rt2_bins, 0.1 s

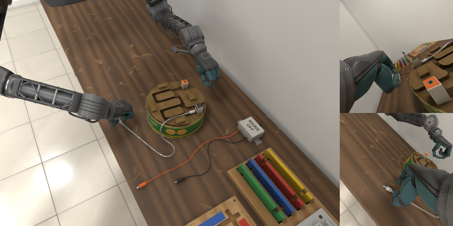R 481 -124 27, -1 0 -100, -20 98 0, 12, tips 17 28 107, 18 67 107, 6 44 74, -10 41 66. L 602 206 114, 55 -11 -83, -81 16 -56, 0, tips 17 -39 106, 19 -51 107, 6 -44 69, -10 -41 61. Base. Camera 1042 -338 826, -48 38 -79, 60 80 3

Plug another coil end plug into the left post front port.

0 127 128 125 128 128 128 223 128 128 128 128 128 128 128 128 128 128 128 128 128 128 128 128 128 128 254 128 128 128 128 128 128 128 128 128 128 128 128 128 128 128
